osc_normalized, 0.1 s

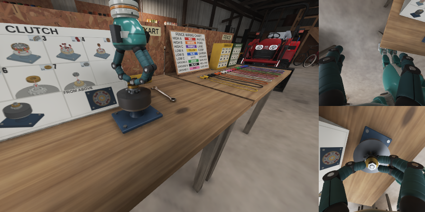R 435 -231 117, -1 -1 -100, -95 -30 1, 24, tips 0 -21 129, 12 20 131, -12 20 130. L 445 356 427, 0 0 -100, 0 -100 0, 126, tips 0 75 145, 12 -74 147, -12 -74 147. Base. Head -46 30. Camera 171 -65 213, 60 -62 -50, -72 -70 0

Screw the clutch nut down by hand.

[0.000, 0.000, 0.000, 0.000, 0.000, 0.000, 0.71, 0.000, 0.024, 0.006, 0.000, -0.025, 0.001, 0.000, -0.028, 0.004, 0.000, 0.000, 0.000, 0.000, 0.000, 0.000, -1.00, 0.000, 0.000, 0.000, 0.000, 0.000, 0.000, 0.000, 0.000, 0.000, 0.000, 0.000, 0.000, 0.000, 0.000]
